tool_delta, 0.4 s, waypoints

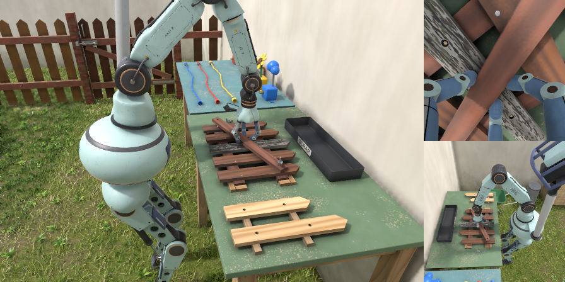R 137 611 1049, -3 100 5, 83 0 56, 38, tips 0 -33 147, 19 14 145, -20 14 144. Base. Camera 673, 0 51 86, 100 0 0

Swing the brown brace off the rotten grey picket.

R500492495500504495482t500516495i490492495m509493496 B500500500
